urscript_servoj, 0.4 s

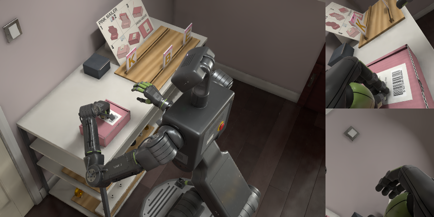R joints 16 40 -70 134 -71 -73 81, 407 -96 939, 91 4 -42, 42 6 91, 45, tips 15 17 124, 21 76 125, 4 77 125, -13 77 122, -28 79 109. L joints 42 29 -42 97 70 -69 -28, 488 52 845, 5 -14 -99, -32 94 -15, 0, tips 13 -44 122, 23 -51 126, 4 -51 125, -13 -51 122, -27 -53 109. Torso joints 381. Base. Camera -375 861 2221, 36 -56 -75, -82 -58 4
servoj([0.2793, 0.6930, -1.2237, 2.3467, -1.2442, -1.2713, 1.4153]) # right
rq_move(136) # right
set_thumb([0.015, 0.017, 0.124]) # right
set_index([0.021, 0.076, 0.125]) # right
set_middle([0.004, 0.077, 0.125]) # right
set_ring([-0.013, 0.077, 0.122]) # right
set_little([-0.028, 0.079, 0.109]) # right
servoj([0.7343, 0.5076, -0.7383, 1.6972, 1.2235, -1.1985, -0.4952]) # left
rq_move(255) # left
set_thumb([0.013, -0.044, 0.122]) # left
set_index([0.023, -0.051, 0.126]) # left
set_middle([0.004, -0.051, 0.125]) # left
set_ring([-0.013, -0.051, 0.122]) # left
set_little([-0.027, -0.053, 0.109]) # left
set_torso([0.381])
set_base([0.000, 0.000, 0.0000])

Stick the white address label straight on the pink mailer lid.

set_index([0.021, 0.077, 0.125]) # right
set_ring([-0.012, 0.077, 0.122]) # right
servoj([0.6577, 0.5555, -0.7443, 1.8387, 1.1780, -1.1814, -0.4180]) # left
set_thumb([0.014, -0.044, 0.122]) # left
set_index([0.022, -0.050, 0.126]) # left
set_middle([0.004, -0.050, 0.125]) # left
